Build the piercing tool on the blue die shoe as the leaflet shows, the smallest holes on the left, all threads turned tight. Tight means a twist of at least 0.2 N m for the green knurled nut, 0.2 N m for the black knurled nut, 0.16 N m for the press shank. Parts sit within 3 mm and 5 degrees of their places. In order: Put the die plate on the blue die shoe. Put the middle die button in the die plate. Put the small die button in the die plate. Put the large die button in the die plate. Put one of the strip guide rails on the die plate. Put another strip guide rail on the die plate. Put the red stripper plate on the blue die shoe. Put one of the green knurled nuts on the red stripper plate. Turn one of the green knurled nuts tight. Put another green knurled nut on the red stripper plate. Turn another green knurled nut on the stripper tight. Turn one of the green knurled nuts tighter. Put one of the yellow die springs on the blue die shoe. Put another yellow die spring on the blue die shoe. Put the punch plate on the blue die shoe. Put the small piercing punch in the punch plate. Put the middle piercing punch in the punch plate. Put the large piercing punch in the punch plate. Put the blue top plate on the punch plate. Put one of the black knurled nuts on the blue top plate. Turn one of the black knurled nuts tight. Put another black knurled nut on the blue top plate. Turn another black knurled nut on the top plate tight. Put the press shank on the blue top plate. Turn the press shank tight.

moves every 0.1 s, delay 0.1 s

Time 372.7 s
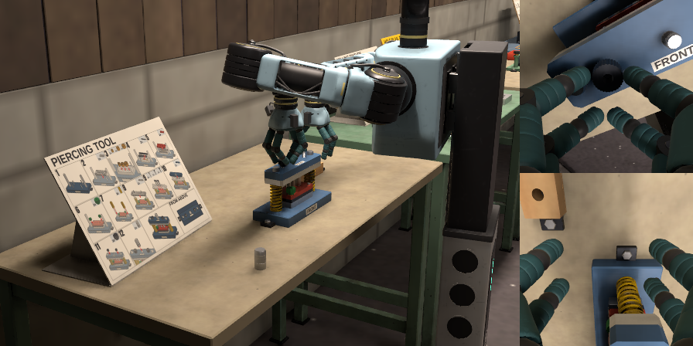C518 R537639731500600500585500447066t519459631i519541631m481541631r481459631e603578771 L515628675500600500587500549024t519521630i519480631m481490627r481508627e493557603

L505499509500426500500m500498500r500502500
L504499509500425500500t500499501i500499500m500493502r500508502
L501500509500425501500t500500501m500491503r500510503
L499500509500425501500m500492503r500509503
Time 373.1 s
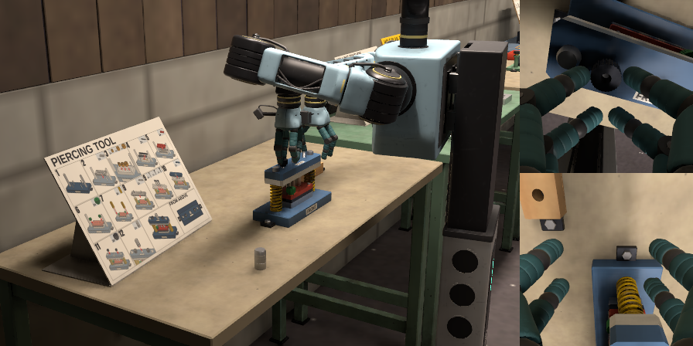C518 R537639731500600500585500447066t519459631i519541631m481541631r481459631e603578771 L517627678501600500516500599025t519520630i519479631m481488628r481511628e494554607

L497500509500426501500t499501501m500494502r500506502
L495499508500426501500
L493499507500426501500r500502501e505490508
L492499505500426501500e505489506
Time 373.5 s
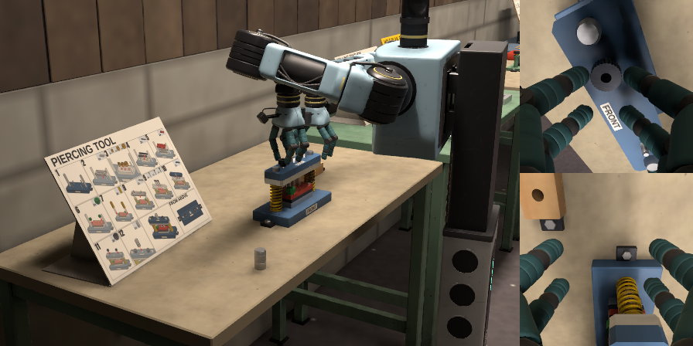C518 R537639731500600500585500447066t519459631i519541631m481541631r481459631e603578771 L516628681500600500438500578026t518521631i519479631m481480630r481520630e496552610

L491499503500426500500r500501500e505489505
L490499501500425501500m500499500r500501500
L490500498500425501500
L490502496500425501500
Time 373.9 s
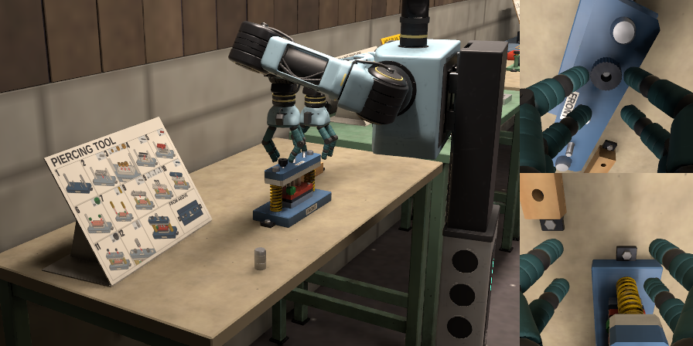C518 R537639731500600500585500447066t519459631i519541631m481541631r481459631e603578771 L513627683500600500400500508026t518521631i519479631m481479631r481521631e497549612

L491503495501430501500t500495500i500504500m500504500r500495500
L493502495501449500500
L497501496i500504500r500496500
Lt500496498i500506498m500504498r500495498
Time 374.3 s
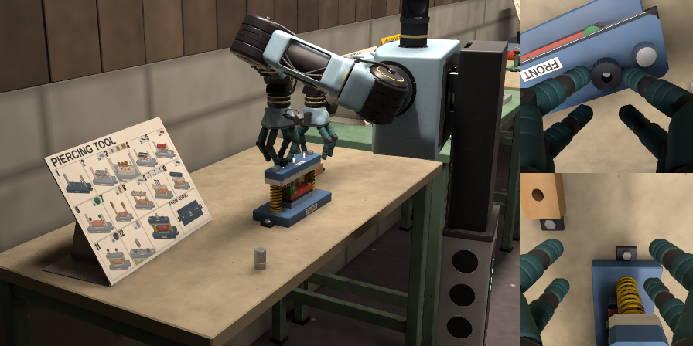C518 R537639731500600500585500447066t519459631i519541631m481541631r481459631e603578771 L510628682499600500419499441022t518519631i519480631m481480631r481519631e498546612

Lt500491496i500513495m500511496r500489495
L501500499t500489495i500517493m500514494r500486494
Lm500511496
hold
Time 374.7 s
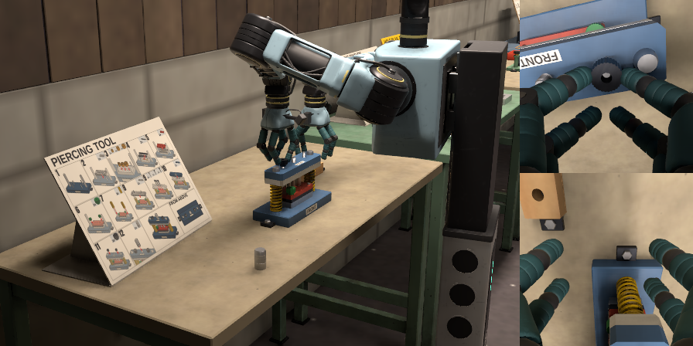C518 R537639731500600500585500447066t519459631i519541631m481541631r481459631e603578771 L510628682500600500429500429019t518518630i519482630m481491627r481508627e498545611

Li500515494m500503499r500497499
L502500500500512500500t501490497m500502499
L505500502500533500500
L508500503500554500500
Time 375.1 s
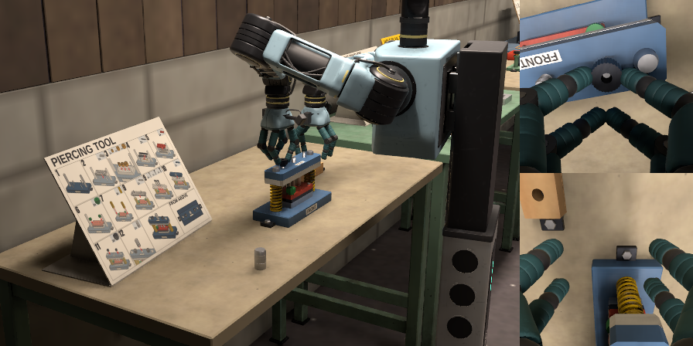C518 R537639731500600500585500447066t519459631i519541631m481541631r481459631e603578771 L510628682500600500428500431019t518518630i519482630m481493627r481506627e498545611

L511500502500567500500t500491497i500514495r500498499
L512500500500572500500i500513495m500502499r500499499
L512500498500574500500m500501499
L511499496500574500500m500501500r500499500e497508498
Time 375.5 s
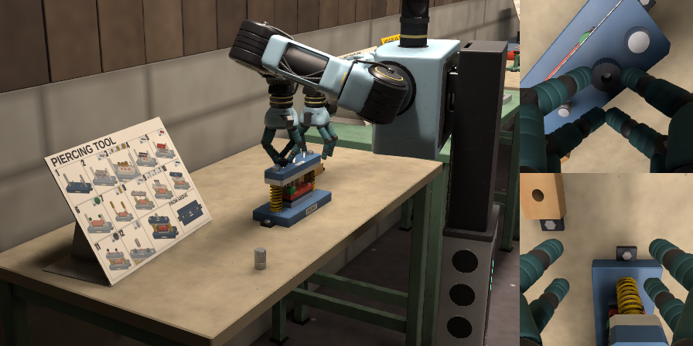C518 R537639731500600500585500447066t519459631i519541631m481541631r481459631e603578771 L512629683500600500402500479019t519518630i519482630m481493627r481506627e497549612

L510500493500574499500e497508497
L509500491500574499500
L507500490500574499500
L505500488501574499500
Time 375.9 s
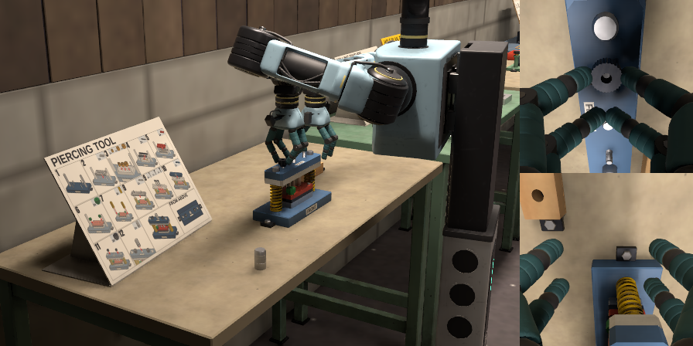C518 R537639731499600500585500447066t519459631i519541631m481541631r481459631e603578771 L516629682500600500424500565019t519517630i519482630m481492627r481507627e496551611

L503500488501575499500
L501500487501575500500t500492497
L499500487500574500500i501513495e496506489
L496500488500574500500i501512496e497504490
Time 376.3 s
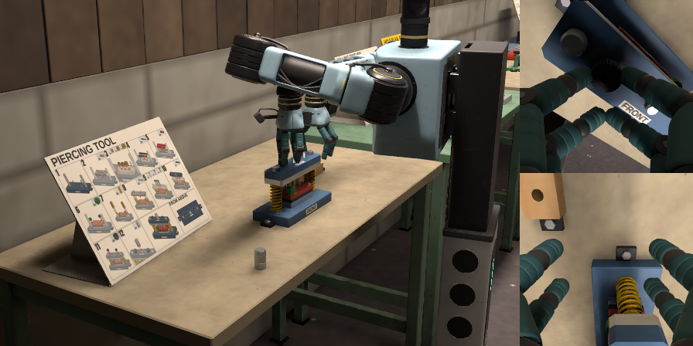C518 R537639731499600500585500447066t519459631i519541631m481541631r481459631e603578771 L518629679500600500486500599019t519517630i519482630m481492627r481507627e494555608

L494500489500574500500i501513495
L492500491500574499500
L490500492500574499500
L491499495500562499500t500496499i500507498
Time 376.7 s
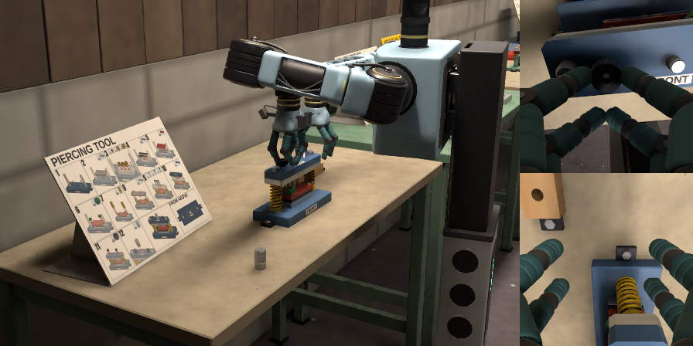C518 R537639731499600500585500447066t519459631i519541631m481541631r481459631e603578771 L516629675500600500571500570019t519518630i519482630m481492627r481507627e493557604

L494498497500540500500t500499500i500499500m500499500r500500499
L499497499500507500500t500502500i500497500m500498500r500502500
L504497501500473501500t500502499i500497500m500497500r500503500
L507497502500447501500
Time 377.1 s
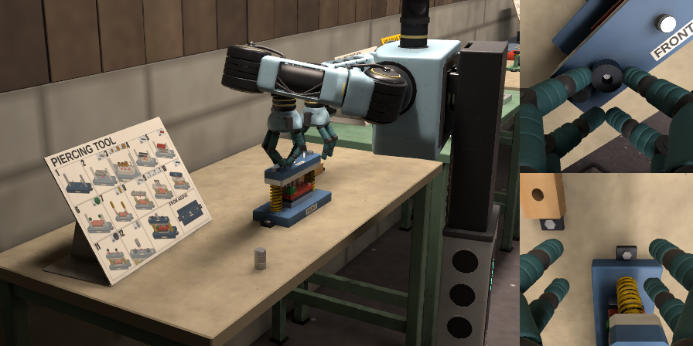C518 R537639731500600500585500447066t519459631i519541631m481541631r481459631e603578771 L514628674501600500597499526022t519519631i519481630m481491627r481507627e493558603

L509498504500433501500i500501500e503490508
L508499506500428500500i500501500e504490510
L507499508500426500500t500500501m500496501r500506501
L505499509500426501500i500499500m500494502r500507502
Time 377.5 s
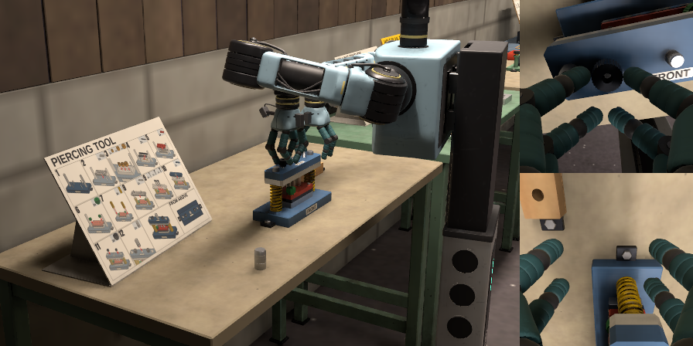C518 R537639731500600500585500447066t519459631i519541631m481541631r481459631e603578771 L516628676500600500562500578024t519521630i519480630m481489627r481510627e494556605

L502499510500426501500m500494502r500507502
L500499510500426501500
L498500509500425501500m500496501r500504501
L496499508500425501500m500497501r500503501
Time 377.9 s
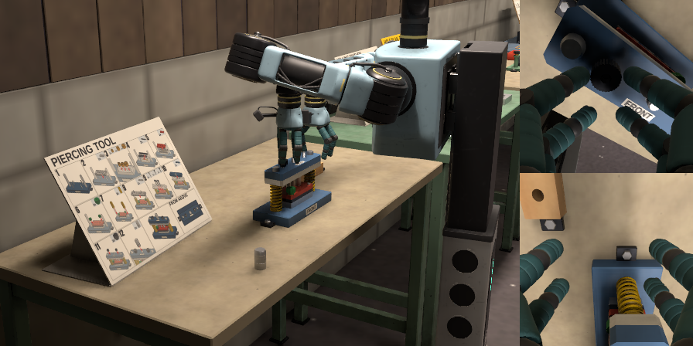C518 R537639731500600500585500447066t519459631i519541631m481541631r481459631e603578771 L517628679500600500485500599025t519521631i519479630m481484629r481517629e495554609

L494499507500425501500t500501500m500497501r500503501e505490508
L492499506500426501500m500497501r500503501e505489507
L491500504501426501500i500499501r500502501e505489505
L490500502501426501500m500498501e504491503
